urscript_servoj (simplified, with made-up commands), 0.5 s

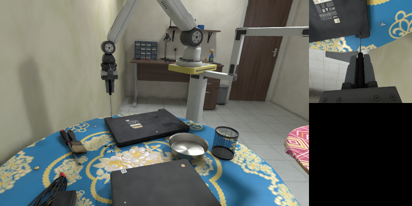R joints 22 40 110 0 30 89, 499 -160 171, 0 0 -100, 93 -37 0, 11. Camera 924 524 401, -69 -64 -34, -69 72 4
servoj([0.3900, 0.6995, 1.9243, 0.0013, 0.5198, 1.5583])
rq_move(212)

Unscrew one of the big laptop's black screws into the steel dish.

servoj([0.3900, 0.7056, 1.9307, 0.0042, 0.5071, 2.2378])
rq_move(255)
